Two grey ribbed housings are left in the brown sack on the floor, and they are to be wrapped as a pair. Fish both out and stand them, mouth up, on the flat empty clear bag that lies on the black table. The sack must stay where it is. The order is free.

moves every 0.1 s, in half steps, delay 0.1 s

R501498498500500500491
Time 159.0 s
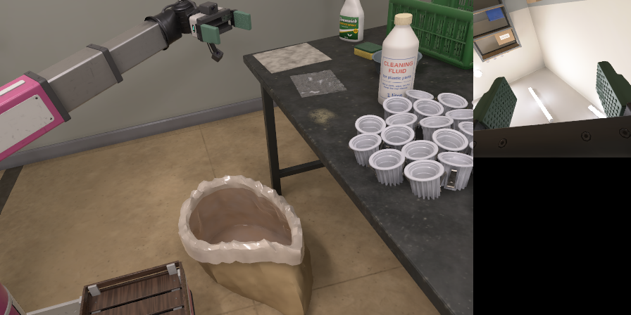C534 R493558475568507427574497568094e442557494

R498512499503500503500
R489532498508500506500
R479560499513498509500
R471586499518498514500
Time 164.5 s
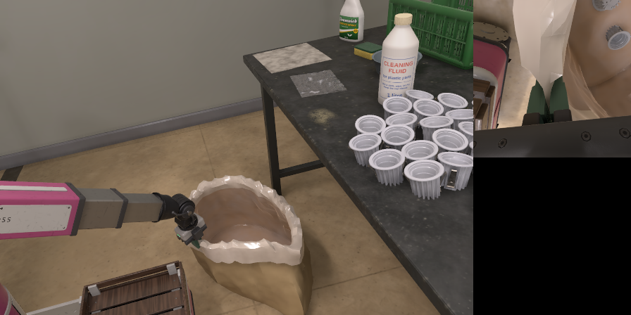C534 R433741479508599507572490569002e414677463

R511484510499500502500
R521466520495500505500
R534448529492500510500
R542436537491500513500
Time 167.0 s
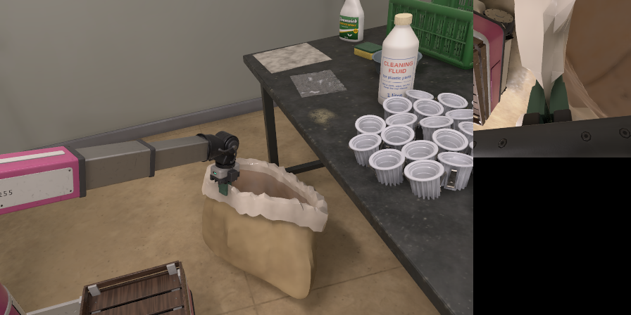C534 R460710503485598487571520568002e449652494

R442550448511500487500
R445552449511498487500
R447554451511498487500
R450558452511500487500
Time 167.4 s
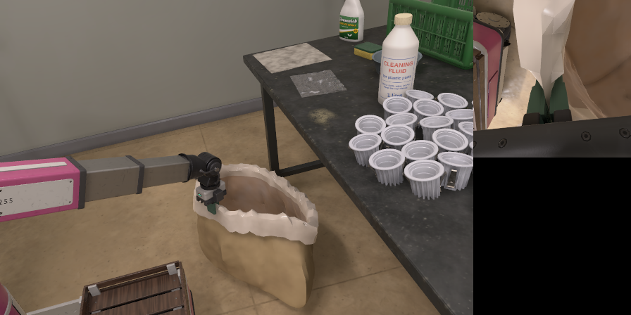C534 R448721493494600495571508570002e434661480

R450560454511500487500
R453562458511500487500
R455564459512500489500
R461558464512500489500
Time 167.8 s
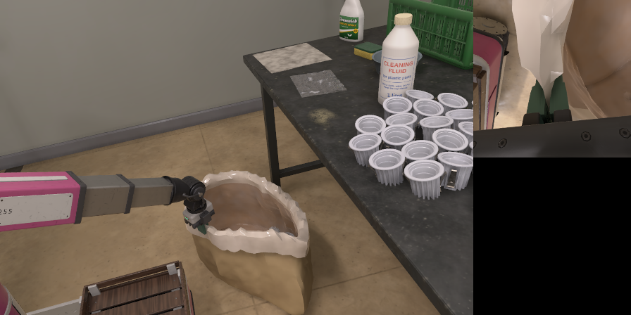C534 R438735484503600503572496570002e420672468

R469544472508500492500
R481526482505500495500
R492510492
hold
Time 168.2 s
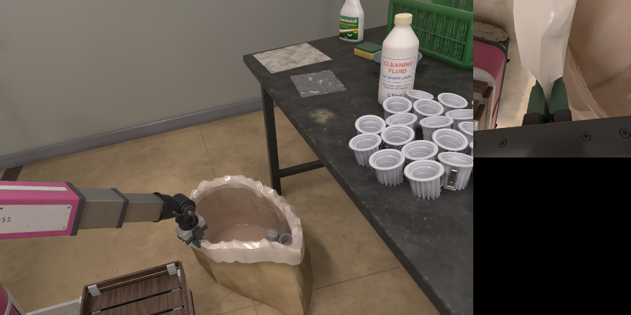C534 R433742479508599507571489569002e414678463

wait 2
R502500500
R502500500500500500540
R500498500500500500540
R500498500500500500540
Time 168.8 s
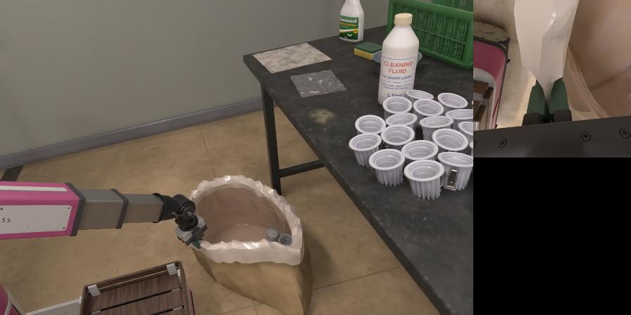C534 R433742480508599507571490569014e414678463

R500498500500500500540
R500498500500500500536
R500498500
hold
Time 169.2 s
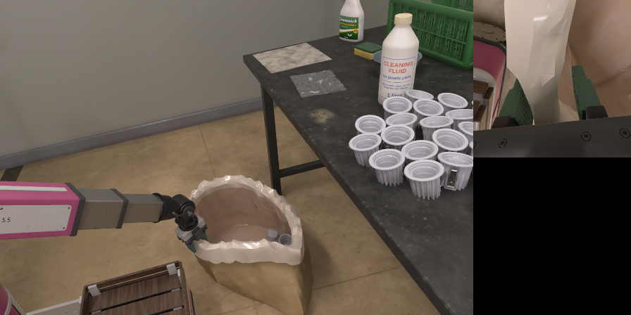C534 R433742480508599507571490569074e414678463

hold
R500488498500504500500
R499468496502510500500
R497440497502518501500
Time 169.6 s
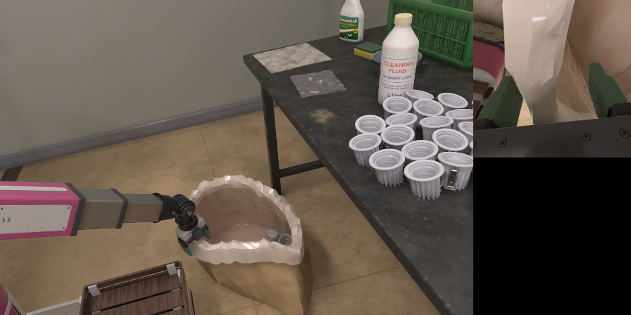C534 R433740479508599507572490568078e414675462

R495416495503526503500
R505410503503532503500
R521422518503536503500
R545446541502538501500
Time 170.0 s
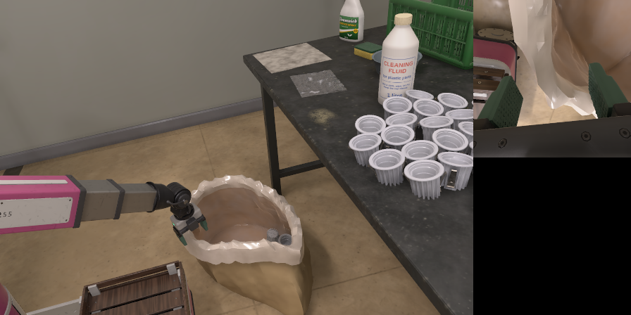C534 R433724480508599507584490553078e415660463

R565472558502538501500
R578492570503538503500
R583500573503538503500
R582510569503538503500
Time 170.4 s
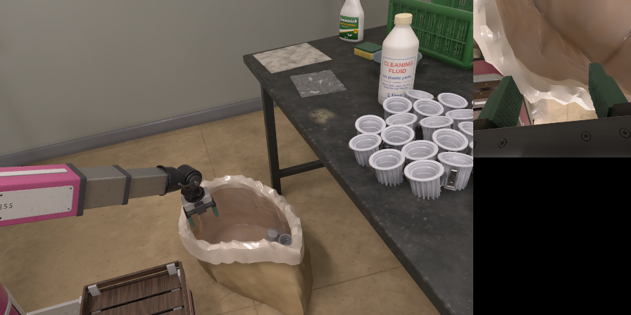C534 R447719492507599507596491527078e429659476

R578522560503538503500
R569538549503538503500
R563552541502538501500
R558566529502538501500
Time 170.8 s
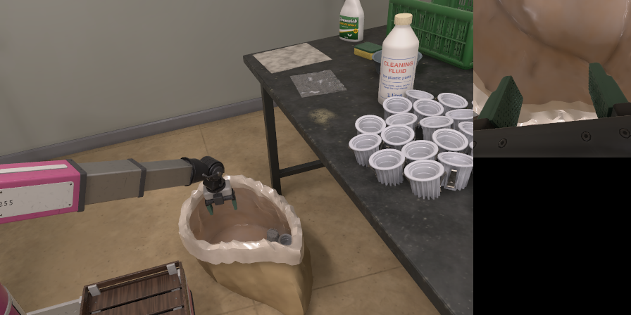C534 R462725504507600506600493500078e444666487

R552580521502538501500
R548590513502538501500
R543596506502538501500
R540600503503538503500
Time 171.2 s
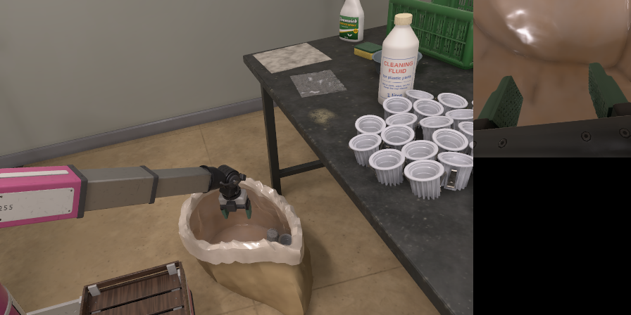C534 R473743508507600506596494472078e454684491

R540602503503538503500
R542602502503536503500
R542600504502536501500
R543600508500534502500
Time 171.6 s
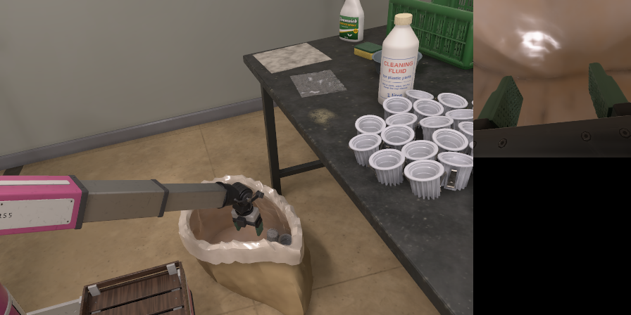C534 R482764508507600506585497447078e463704493

R546598514500530502500
R550592521501524504500
R556584530501518504500
R553574533499512502500
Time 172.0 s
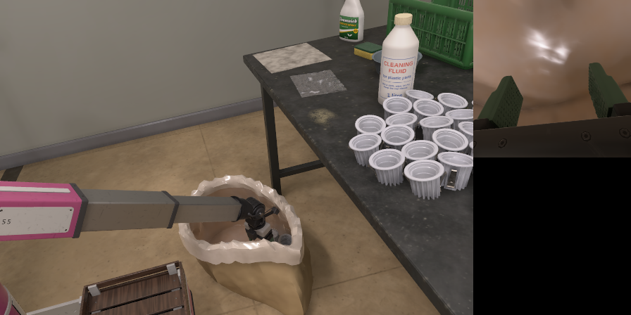C534 R491785512506600505573499431078e474723498

R547558532499506502500
R538542528
R532532523500500502500
R522520515
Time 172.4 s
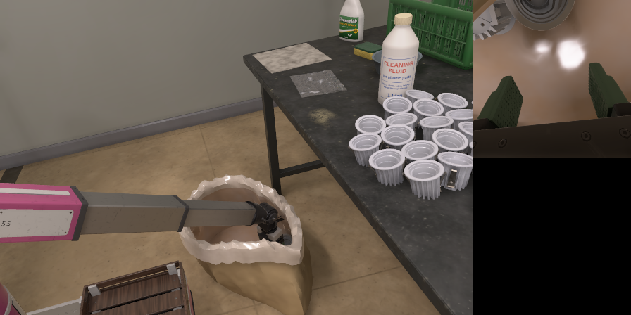C534 R501797518504600504570500428078e483733505

R510508508
hold
hold
hold
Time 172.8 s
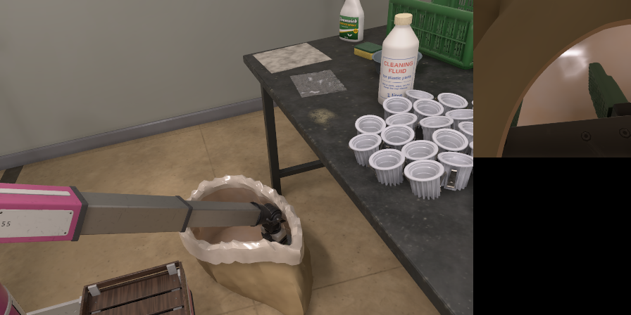C534 R503799520504600504570500428078e485735506

R510506506
R520516514
R528522522501500498500
R531520526503500495500
R533516527506500492500
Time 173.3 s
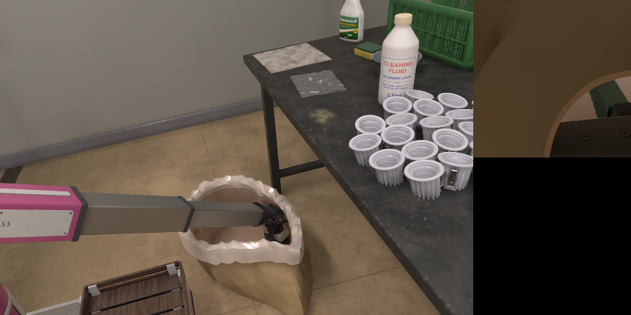C534 R507803523505600505570500428078e489739509

R534512529510500491500
R527506527510500491500
R522502522508500492500
R513500513505500495500
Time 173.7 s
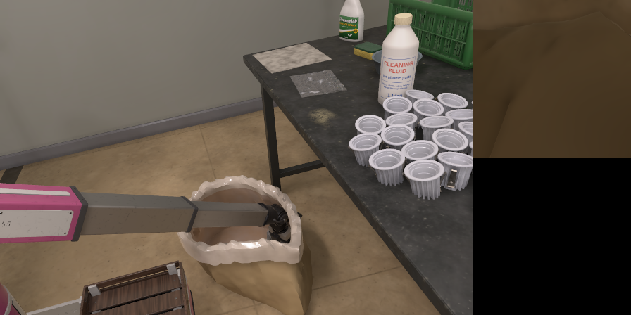C534 R513805528511599511570500428078e492742511

hold
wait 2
R500498500500500500483
hold
hold
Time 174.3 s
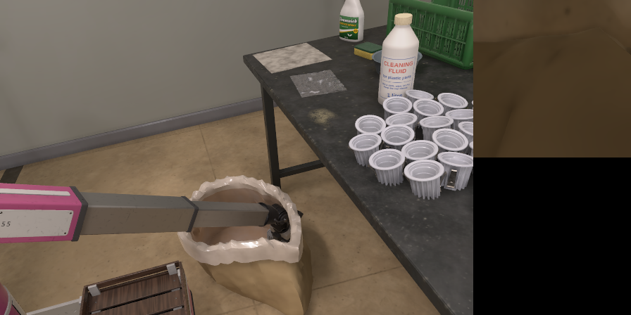C534 R514806530513598512570500428078e492742512

hold
hold
hold
R495490495500500500493
R483480488
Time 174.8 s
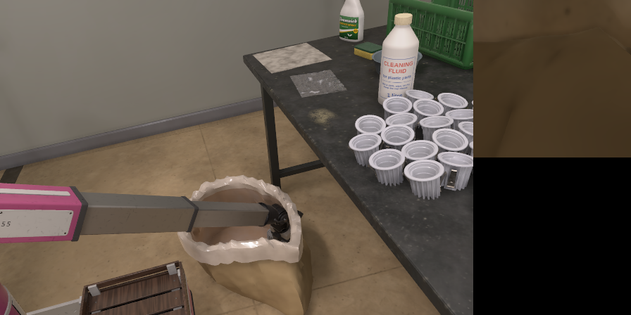C534 R514805529513598512570500428066e492742512

R468464477502500500504
R455448466
R442436456500500500500
R435428450
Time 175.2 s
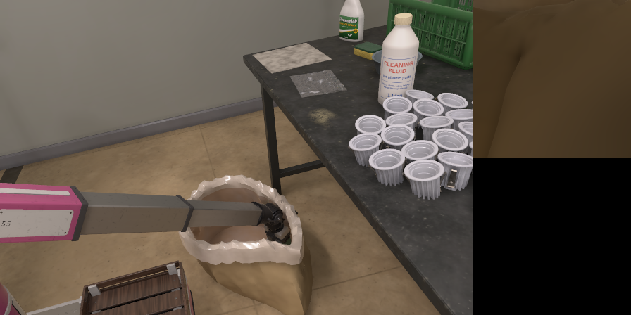C534 R505796523513598513570500428066e483732505

R435422450
R439414453
R447406459
R457398467
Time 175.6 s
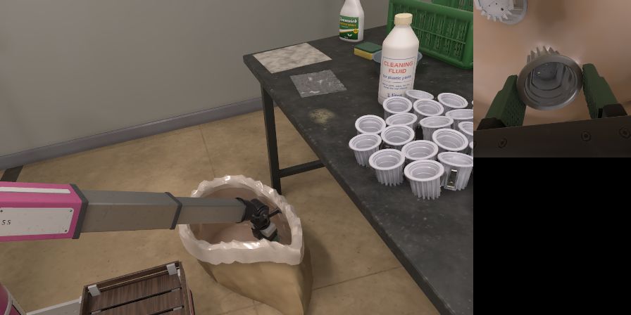C534 R492778513513598512570500428066e470715495

R470392476
R480388484500502500500
R487388487
R491386490
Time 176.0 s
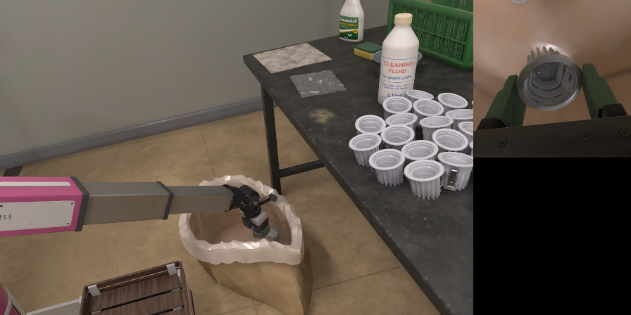C534 R488756509513598512569500428066e464694490

R491386490
R492384492500502500500
R492384492
R492386492
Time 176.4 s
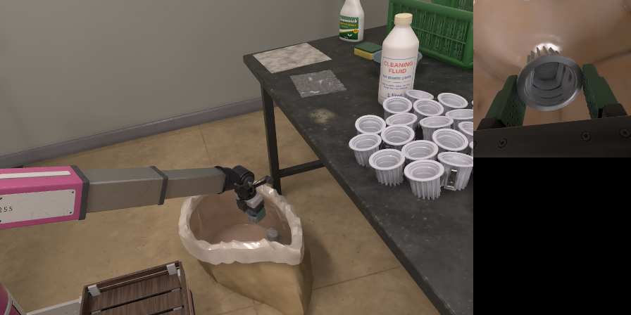C534 R486732508513598512569500427066e462672488

R494386493
R495384495500502500500
R495384495
R497384495
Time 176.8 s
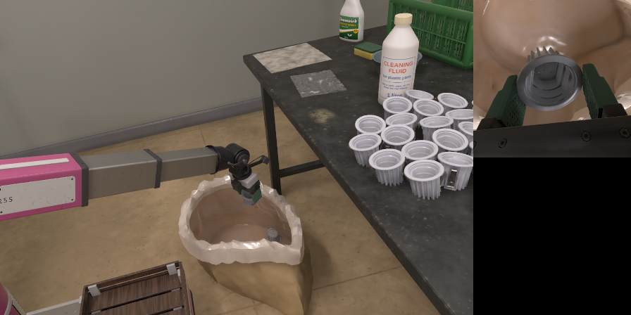C534 R484708506513598512568500427066e459650487

R497386497
R498386499502502500500
R498384499
R498384499500502500500
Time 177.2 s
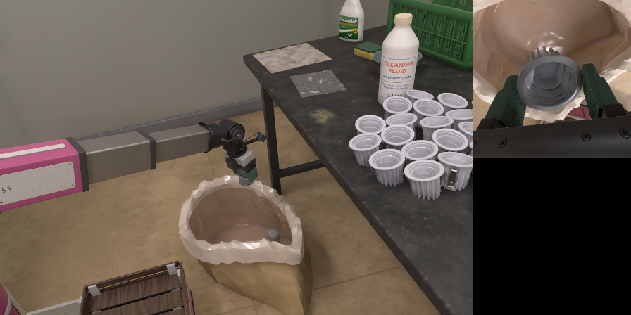C534 R484684506513598512567500426066e458629485

R498386499
R498386499
R498384499500502500500
R498384499
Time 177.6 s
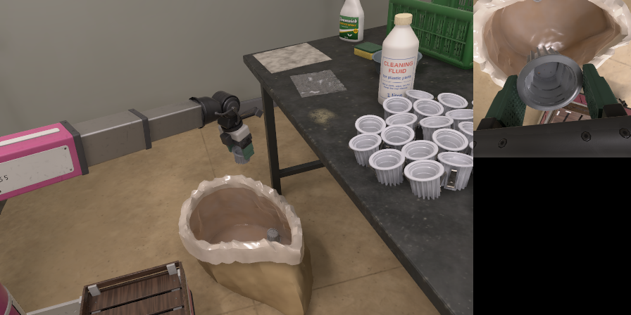C534 R483660506513598512567500425066e457608485

R500386498
R500386498
R498384499500502500500
R498384499
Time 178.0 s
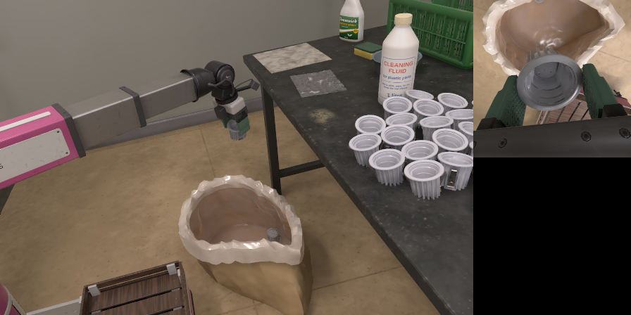C534 R483636506514598511566499425066e456587485

R502386500
R509386502
R524390505500502500500
R541396509
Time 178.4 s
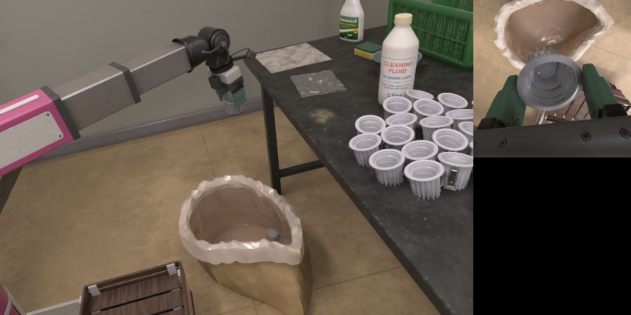C534 R485613506514598511565499424066e458566485

R561410514
R581426520502502500500
R598448522
R606470524500502500500
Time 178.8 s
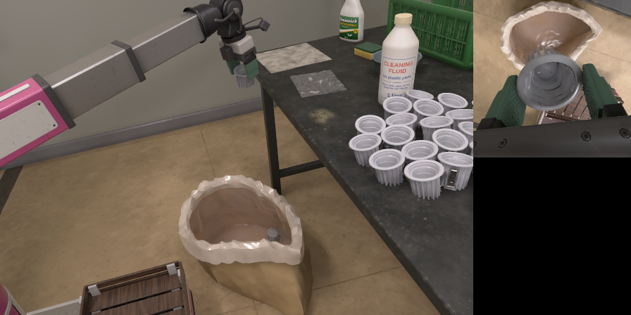C534 R500597510514598512564500423066e473552489

R611486525
R613496527500502500500
R613502527
R613504525500502500500
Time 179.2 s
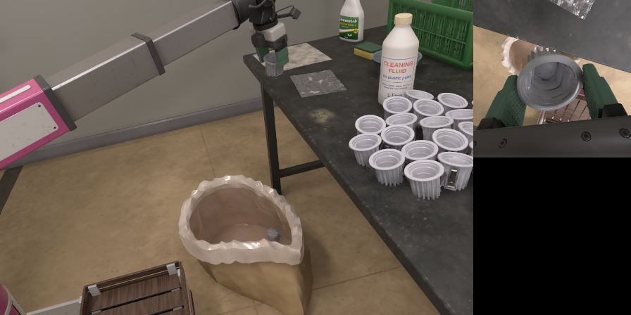C534 R523596515514598511563500423066e496551496

R611508525
R607516526
R591534521
R567556515
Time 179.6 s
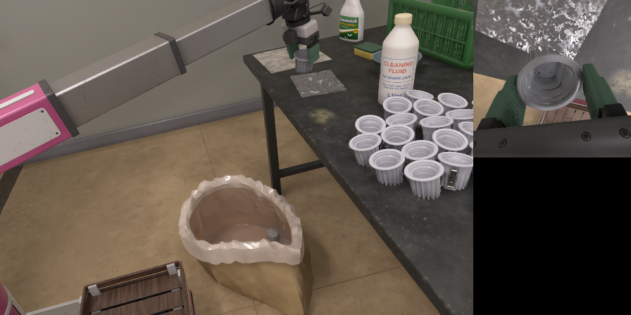C534 R545600521514598511563500422066e517554502

R539562507
R515552503
R504532499500502500500
R500514500
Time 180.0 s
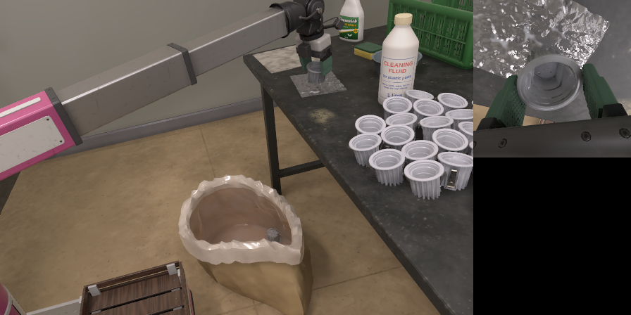C534 R550612522514598511563500422066e522564503

hold
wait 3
R501498498
R502502500
R504504501
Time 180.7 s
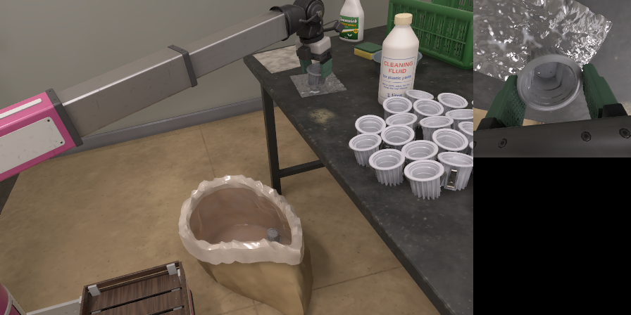C534 R550612522514598511562500422066e522565503

R507506503
R506506501
R504504501
R502502500
